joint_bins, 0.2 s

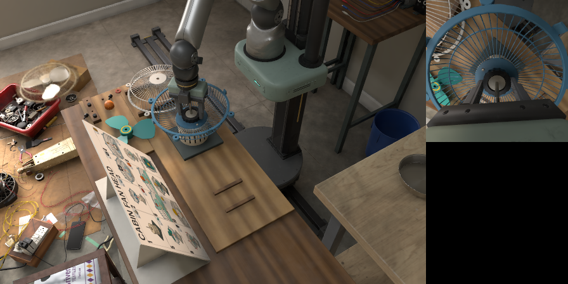R joints -19 24 10 113 -6 44 165, 452 214 957, 0 1 -100, -73 68 0, 60. Torso joints 530. Base. Camera 744 1024 1797, -27 -60 -76, -89 45 -4

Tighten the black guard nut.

128 128 128 128 128 128 128 115 128 128 128 128
